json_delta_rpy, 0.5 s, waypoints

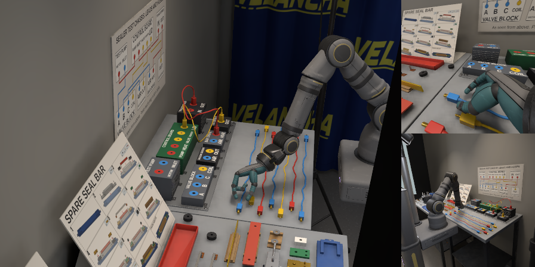R 465 272 28, 2 70 -71, 100 -4 -1, 12, tips 13 22 105, 13 57 105, 6 36 62. Base. Camera 341 1757 969, 15 -88 -44, -98 -19 3

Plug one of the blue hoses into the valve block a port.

{"arm": {"position": {"x": 1.5, "y": 26.7, "z": -17.0}, "rotation": {"roll": -0.1, "pitch": -0.5, "yaw": 1.5}, "grip": 0.06, "thumb": {"thumb_x": 0.0, "thumb_y": 5.0, "thumb_z": 0.0}, "index": {"index_x": 0.0, "index_y": -5.0, "index_z": 0.0}, "middle": {"middle_x": 0.0, "middle_y": 0.0, "middle_z": 0.1}}, "base": {"forward": 0.2, "left": -0.2, "turn_left": 0.0}}
